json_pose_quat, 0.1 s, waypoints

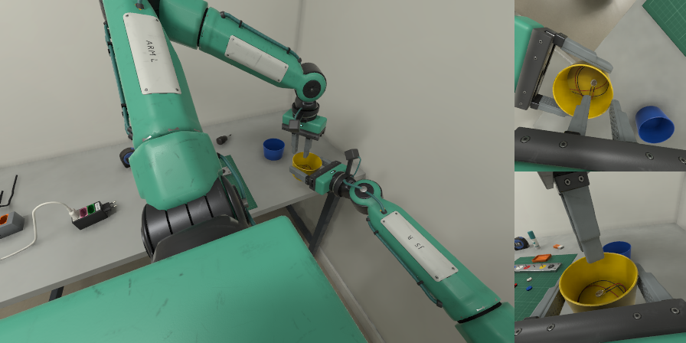R 414 468 116, -21 96 -17, 98 21 1, 88. L 403 485 158, 7 0 -100, -51 86 -3, 28. Camera 87 80 536, 28 67 -68, 92 -39 0
{"right": {"position": [0.414, 0.468, 0.116], "rotation": [0.499, -0.479, -0.598, -0.405], "gripper": 0.088}, "left": {"position": [0.403, 0.485, 0.158], "rotation": [0.033, -0.268, 0.963, -0.008], "gripper": 0.028}}

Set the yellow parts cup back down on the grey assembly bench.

{"right": {"position": [0.414, 0.469, 0.116], "rotation": [0.494, -0.479, -0.603, -0.404], "gripper": 0.078}, "left": {"position": [0.394, 0.499, 0.135], "rotation": [0.040, -0.265, 0.963, -0.010]}}
